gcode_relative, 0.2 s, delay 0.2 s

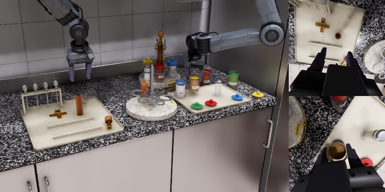R 282 -217 933, 19 -18 -97, -70 -71 0, 53. L 252 375 1041, 21 0 -98, 0 -100 0, 59. Base. Camera -1056 720 1522, 83 -41 -39, -44 -90 1

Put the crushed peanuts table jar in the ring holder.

T1 G91 G1 X-16.8 Y20.4 Z38.6 A0.1 B-0.2 C5.4 S43.0
